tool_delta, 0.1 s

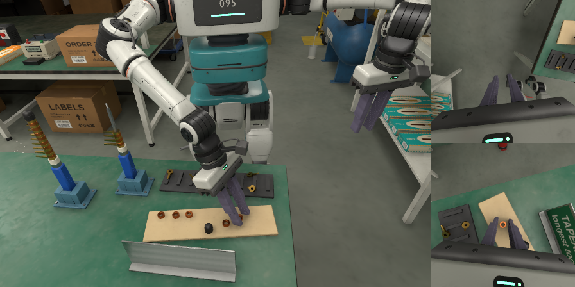R 28 566 425, 34 92 -22, -55 0 -84, 28. L 351 413 574, -3 99 10, -98 0 -22, 26. Base. Camera 590, -4 62 79, 100 6 0

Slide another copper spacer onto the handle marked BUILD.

R500500500500500500489 B500500500
